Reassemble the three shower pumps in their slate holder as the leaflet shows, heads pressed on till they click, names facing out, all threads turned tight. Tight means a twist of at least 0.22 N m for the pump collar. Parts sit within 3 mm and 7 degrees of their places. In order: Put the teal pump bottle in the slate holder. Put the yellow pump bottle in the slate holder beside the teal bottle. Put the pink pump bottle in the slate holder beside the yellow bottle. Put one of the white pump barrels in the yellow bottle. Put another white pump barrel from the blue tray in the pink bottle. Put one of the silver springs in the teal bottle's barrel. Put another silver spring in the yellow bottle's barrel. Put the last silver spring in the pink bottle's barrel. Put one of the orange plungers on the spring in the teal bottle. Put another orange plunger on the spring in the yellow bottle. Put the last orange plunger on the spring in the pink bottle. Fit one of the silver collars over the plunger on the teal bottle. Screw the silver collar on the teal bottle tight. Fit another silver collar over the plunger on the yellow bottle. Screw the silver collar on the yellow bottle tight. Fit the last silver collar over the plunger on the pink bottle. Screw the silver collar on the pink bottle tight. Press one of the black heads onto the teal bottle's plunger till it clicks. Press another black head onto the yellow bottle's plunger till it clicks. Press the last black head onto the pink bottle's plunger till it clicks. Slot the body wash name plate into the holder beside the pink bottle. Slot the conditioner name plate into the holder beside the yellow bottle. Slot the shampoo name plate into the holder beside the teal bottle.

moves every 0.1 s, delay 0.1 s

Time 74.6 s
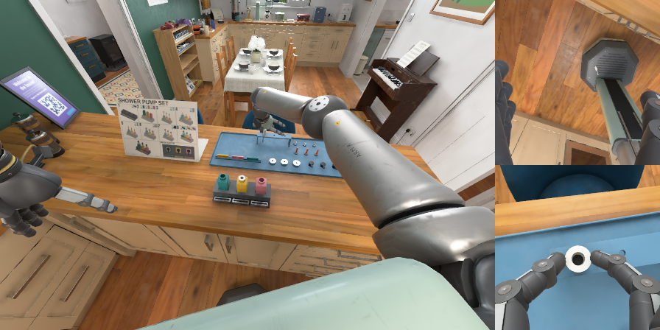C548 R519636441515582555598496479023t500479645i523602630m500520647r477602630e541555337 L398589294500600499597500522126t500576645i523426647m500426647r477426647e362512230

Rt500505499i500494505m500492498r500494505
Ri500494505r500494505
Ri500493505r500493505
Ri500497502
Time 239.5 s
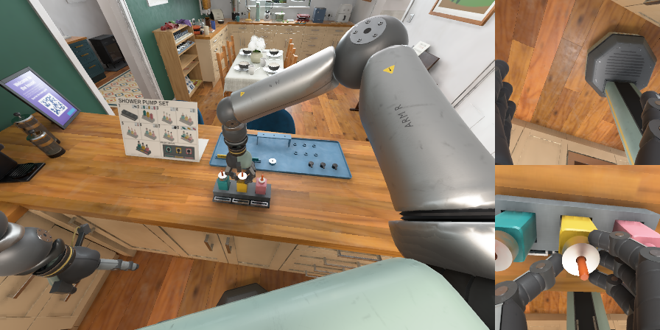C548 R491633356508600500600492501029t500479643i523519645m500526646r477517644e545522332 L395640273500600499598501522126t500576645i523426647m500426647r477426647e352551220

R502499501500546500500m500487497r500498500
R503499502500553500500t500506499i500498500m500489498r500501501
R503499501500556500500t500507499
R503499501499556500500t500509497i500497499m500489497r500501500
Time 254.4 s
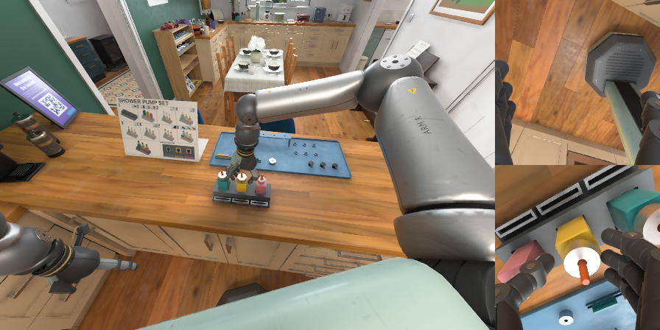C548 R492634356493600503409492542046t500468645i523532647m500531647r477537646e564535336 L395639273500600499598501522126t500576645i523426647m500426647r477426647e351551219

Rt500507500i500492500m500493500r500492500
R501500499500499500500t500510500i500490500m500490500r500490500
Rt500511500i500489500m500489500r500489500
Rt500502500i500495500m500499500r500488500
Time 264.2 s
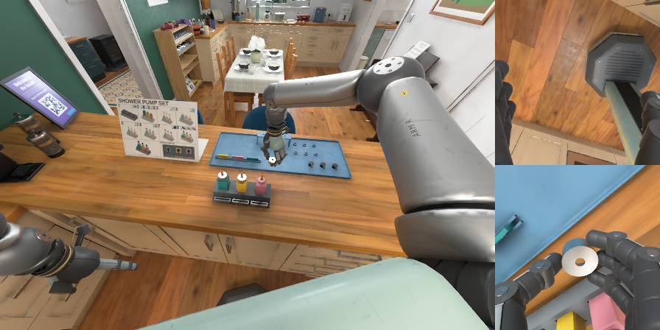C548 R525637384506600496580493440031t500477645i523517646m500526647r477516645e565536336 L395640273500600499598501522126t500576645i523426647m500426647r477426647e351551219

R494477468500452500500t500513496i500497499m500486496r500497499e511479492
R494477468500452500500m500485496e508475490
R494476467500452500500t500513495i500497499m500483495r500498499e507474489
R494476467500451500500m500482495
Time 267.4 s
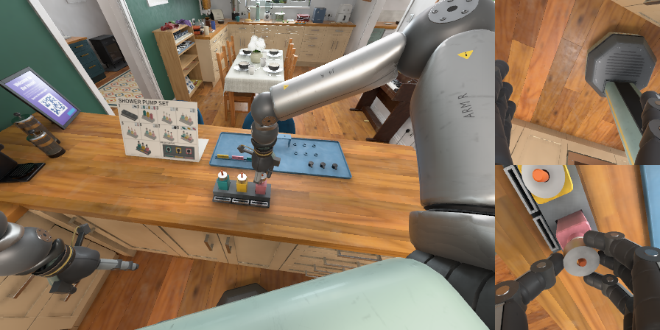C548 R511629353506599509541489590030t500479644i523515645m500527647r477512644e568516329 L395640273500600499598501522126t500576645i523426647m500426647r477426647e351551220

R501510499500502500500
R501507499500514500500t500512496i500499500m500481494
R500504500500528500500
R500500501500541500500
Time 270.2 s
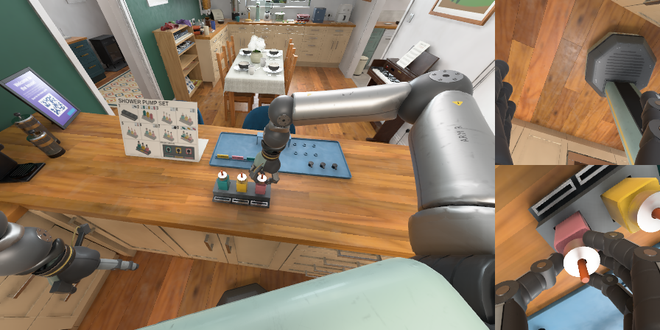C548 R512633354493599508425490566030t500479644i523514645m500527647r477512644e585540331 L395640273500600499598501522126t500576645i523426647m500426647r477426647e351551220

R500500498500544500500t500508497i500500501m500485495e488496504
R500499499500527500500t500503499i500500501m500495499
R501499499t500499500i500500499m500501500
Ri500501499r500501500
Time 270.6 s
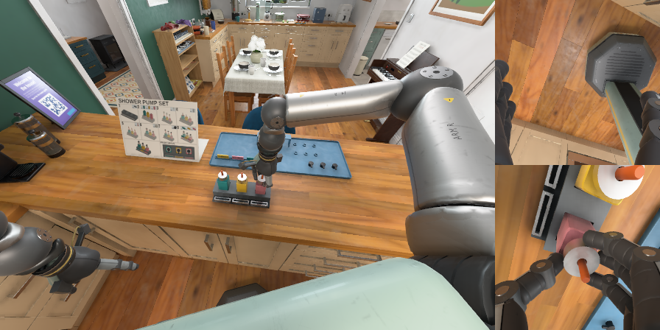C548 R512633354498599510468490594032t500478644i523514646m500527648r477512644e582539333 L395640273500600499598501522126t500576645i523426647m500426647r477426647e352551220

Rt500499500r500502500
Rt500499500i500502500m500501500
Rt500497500i500504500m500502500r500504500
Rt500492500i500512501m500506499r500510501
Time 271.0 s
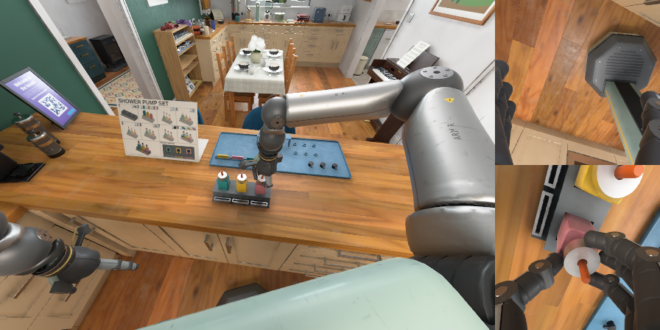C548 R512633353498599510468490594035t500477644i523516645m500529648r477514644e581539333 L395640273500600499598501522126t500576645i523426647m500426647r477426647e351551220

Rt500489500i500516501m500508499r500515502
Rt500492500i500513501m500505499r500514502
Ri500507501m500501500
Ri500503501m500498500r500505501
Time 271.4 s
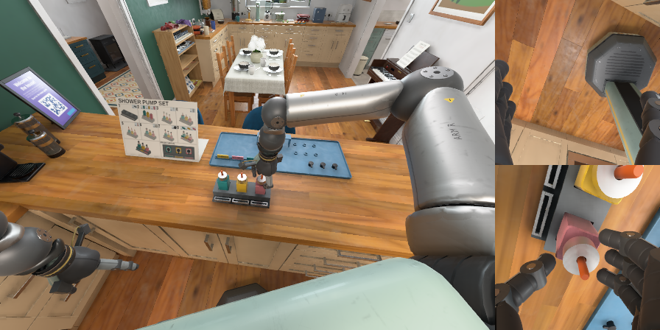C548 R512633353498599510468490594050t500468644i523531646m500536647r477529646e582539333 L395640273500600499598501522126t500576645i523426647m500426647r477426647e351551220

Rm500497500
Rt500499501
R501500499500498500500r500501500
R501500499500486500500
R502499500500472500500m500499500e506495497
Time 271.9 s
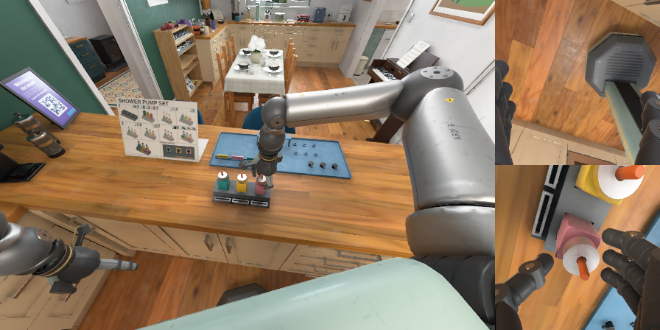C548 R512633353498599510464490593050t500466645i523532647m500533647r477532646e582539333 L395640273500600499598501522126t500576645i523426647m500426647r477426647e351551220

R503499501501458500500
R503499501501448500500
R502499500500445500500
R502499502500444499500e500493499
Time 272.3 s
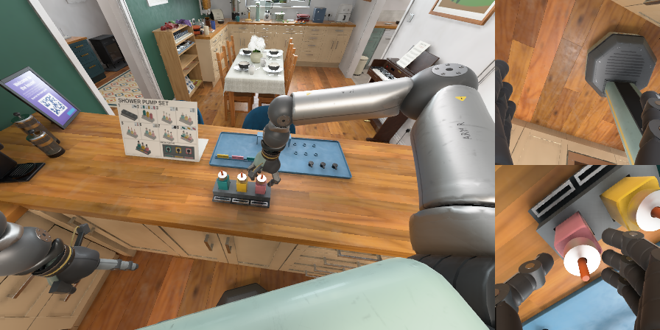C548 R512633354492599506415490552049t500466645i523532647m500533647r477532646e585537331 L395639273500600499598501522126t500576645i523426647m500426647r477426647e351551220

R501499502500443499500
R500499501501443500500e491491501
R500500500501443500500
R500499501501443499500
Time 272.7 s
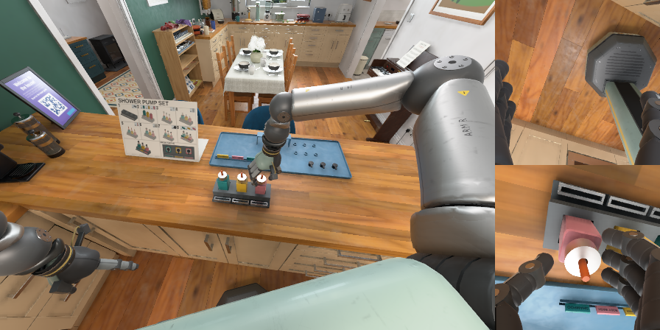C548 R512633355491600498405491471049t500466645i523532647m500533647r477532646e584534331 L395640273500600499598501522126t500576645i523426647m500426647r477426647e351551219

R500499500501443499500e481488503
R499499500501444500500
R499500500501444500500
R499500499501444500500e476486502
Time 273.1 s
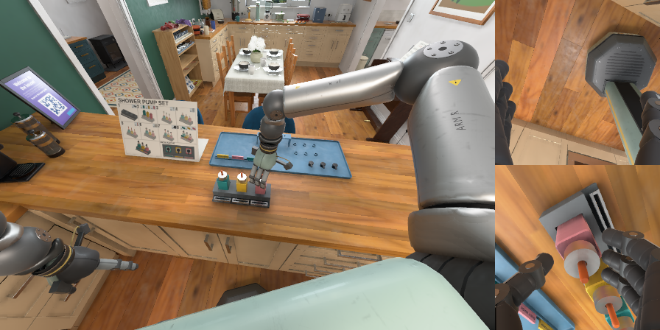C548 R512633355496600492459491409049t500466645i523532647m500533647r477532646e577529332 L395639273500600499598501522126t500576645i523426647m500426647r477426647e351551219

R499500499501443499500e479492503
R499499499501444500500
R500500497501443500500e486498502
R500499498501444500500e489498501
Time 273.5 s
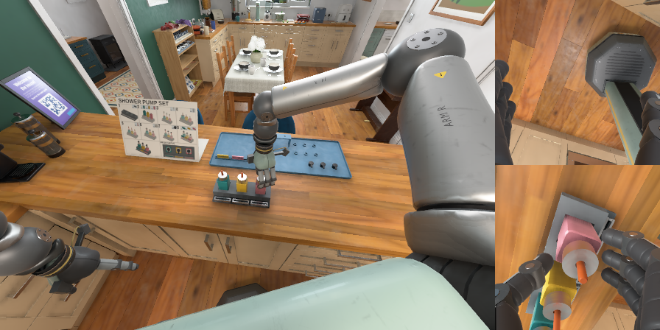C548 R511633355503600492541492409049t500466645i523532647m500533647r477532646e569525332 L395640273500600499598501522126t500576645i523426647m500426647r477426647e352551219

R500499497501444500500
R500499497501444500500t500502500i500498500m500498500r500498500e494497500
R500499498501448500500t500506500i500495500m500494500r500495500
R501500498501455501500t500509500i500492500m500491500r500492500
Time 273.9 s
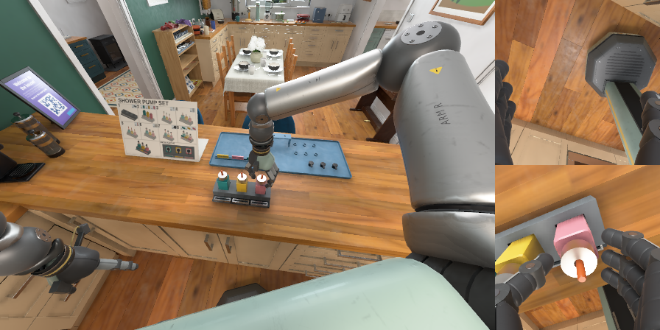C548 R511633354508600497595492469047t500467645i523532647m500532647r477532646e566523332 L395639273500600499598501522126t500576645i523426647m500426647r477426647e352551219

R502499498501473501500t500511500i500489500m500489500r500490500
Rt500512500i500488500m500489500r500489500
R501500499500499500500t500502499i500501500m500500499r500501500
Rt500505497i500501499m500497498r500501499
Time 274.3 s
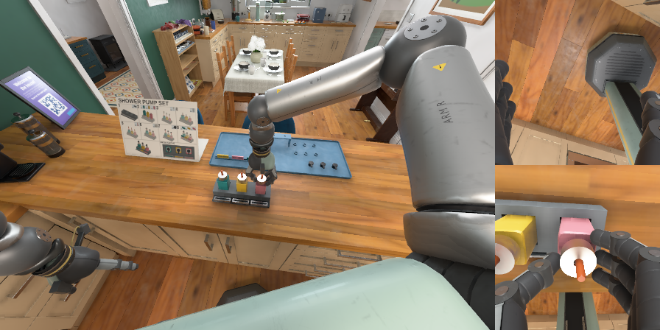C548 R511633354507600501600493502031t500476646i523520647m500524648r477521647e565522332 L395639273500600499598501522126t500576645i523426647m500426647r477426647e351551220

Rt500510495i500500498m500493497r500499498
Rt500512495i500496498m500491497r500496498
Rt500513496i500494499m500488497r500494499
R502499499500507500500t500511497m500487497
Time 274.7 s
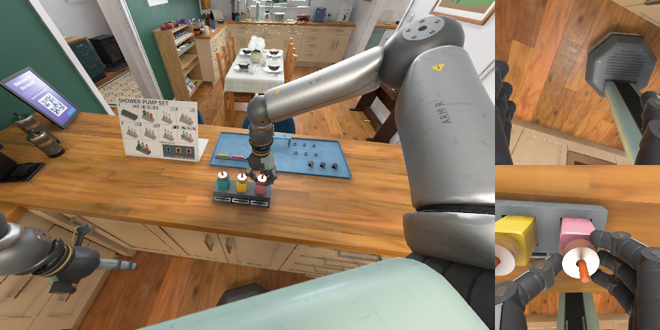C548 R511633354508600500600492502030t500479643i523519645m500527647r477519645e565522332 L395640273500600499598501522126t500576645i523426647m500426647r477426647e351551219

R502499500500521500500m500486497
R502499501500536500500t500511497i500498500m500484496r500498500
R502499501500548501500
R503499501499554501500
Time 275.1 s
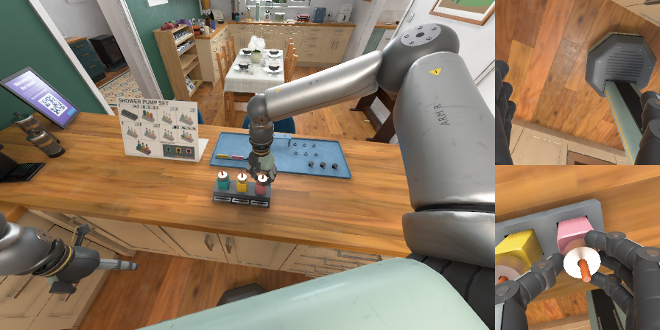C548 R511633355507600498593492464030t500479644i523516645m500527647r477516645e566524333 L395640273500600499598501522126t500576645i523426647m500426647r477426647e352551220

R503499501499555500500
R503499500499555500500
R503499500500556500500e511512501
R503499500500556500500
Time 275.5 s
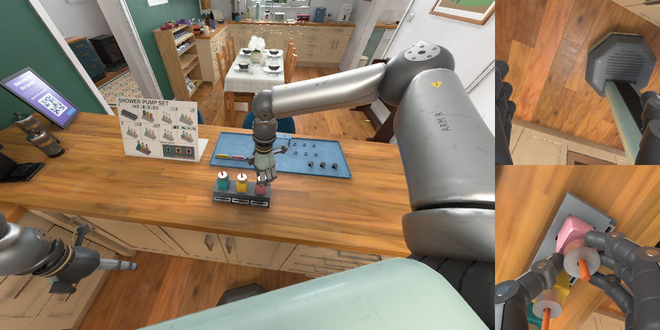C548 R511633355503600493537492407030t500479644i523516645m500527647r477516645e571531334 L395640273500600499598501522126t500576645i523426647m500426647r477426647e351551219

R503499499500556500500i500498500m500483496r500499500
R504500498499556500500e514513499
R504500498499556501500t500512496i500498499m500482495e513511498
R503499499500556500500e512510498
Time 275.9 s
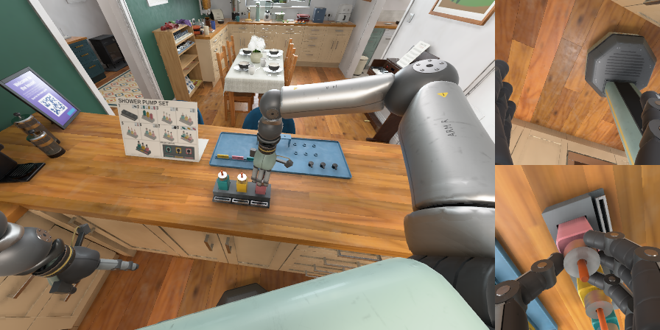C548 R512633355497600493456492411030t500479644i523515645m500527647r477515645e578536333 L395640273500600499598501522126t500576645i523426647m500426647r477426647e351551219

R502499498500556500500e509502497
R502499497500556500500e508498497
R502499497499556501500
R502500497499556501500e506507499
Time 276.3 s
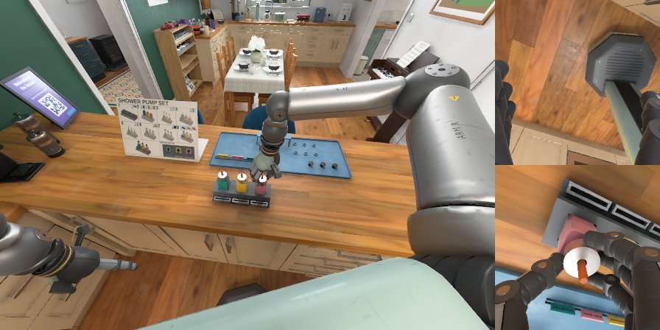C548 R512633354493600498404493473030t500479644i523515645m500527647r477515645e583538332 L395640273500600499598501522126t500576645i523426647m500426647r477426647e351551219

R501500497499556500500
R501499497499557500500e495497501
R500499497500556500500
R500499497500554500500e494499502
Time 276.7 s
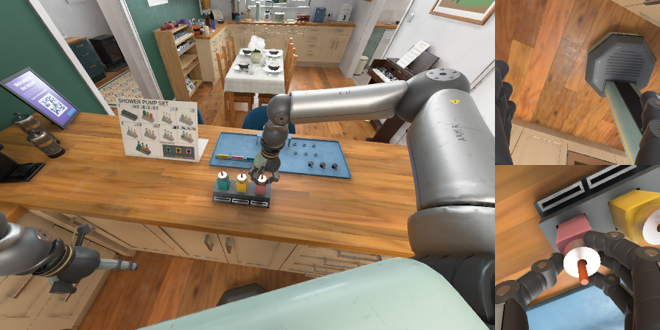C548 R512634354494600504416493553030t500480644i523515644m500527647r477515645e584539332 L395640273500600499598501522126t500576645i523426647m500426647r477426647e351551219

R500500497499549500500e490493502
R500499499500536500500t500506498i500499500m500490498
R500499499500517500500t500499500i500500501m500499500e495494501
Ri500501500m500501500r500501500
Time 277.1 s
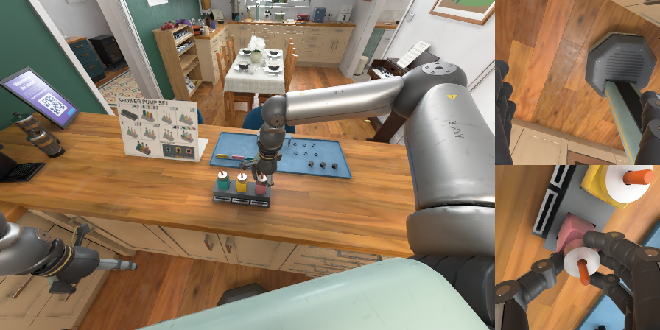C548 R512633353498600507462492592030t500479644i523515645m500527647r477515645e581537332 L395639273500600499598501522126t500576645i523426647m500426647r477426647e352551219

hold
Rt500499500i500502500m500501500r500502500
Ri500502500r500502500
Rt500495500i500506500m500504499r500506500
Rt500491500i500512501m500507499r500512501
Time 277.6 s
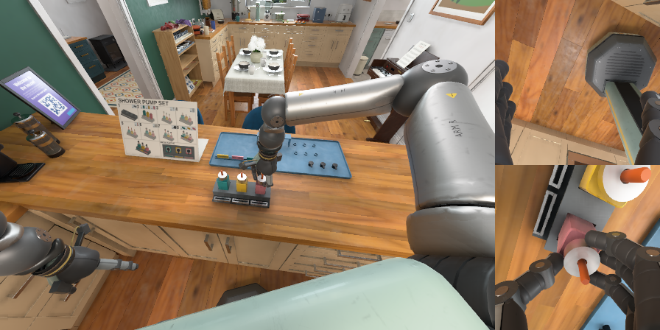C548 R512633353497600507463492592034t500477645i523517645m500529648r477516645e580536332 L395639273500600499598501522126t500576645i523426647m500426647r477426647e351551219

Rt500490500i500513501m500507499r500514501
Ri500510501m500504499r500511501
Ri500506501m500501500r500506501
R501499499500501500500m500498500r500503501
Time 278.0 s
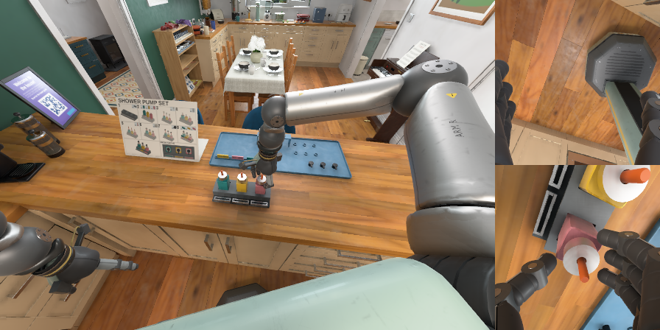C548 R512633353497600507462492592050t500468645i523530646m500536646r477530646e581536332 L395640273500600499598501522126t500576645i523426647m500426647r477426647e351551219

Rm500497500
Rt500499500i500501500m500497500
R502499499500492500500
R502499499500478500500
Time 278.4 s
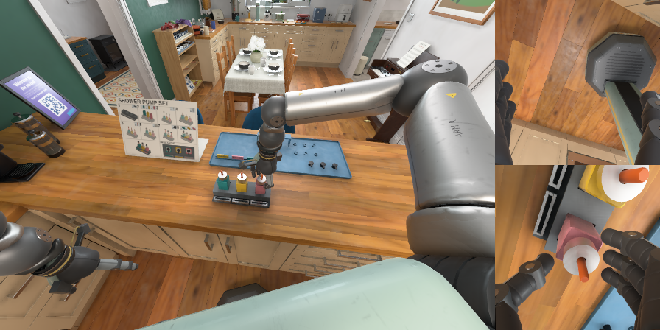C548 R512633353498600507463492593049t500466645i523532647m500534646r477532646e580536332 L395640273500600499598501522126t500576645i523426647m500426647r477426647e351551219

R502500500501463500500
R502500501501451501500e505495497
R503499501500445500500
R503499501501442500500
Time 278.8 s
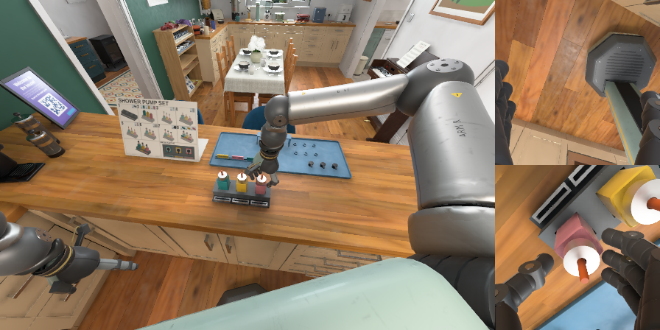C548 R512633354494600505423492563049t500466645i523532647m500533646r477532647e582535332 L395639273500600499598501522126t500576645i523426647m500426647r477426647e351551219

R501500501501441500500e495493500
R501500501501442500500
R500499501501442500500
R500499501500441499500e485488502
